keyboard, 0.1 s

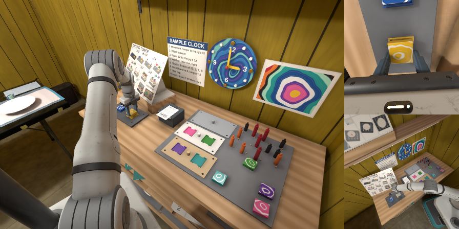R -271 612 801, -5 100 0, 63 3 77, 48. Camera 660, -2 63 78, 100 4 0

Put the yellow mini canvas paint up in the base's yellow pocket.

> f2 x5
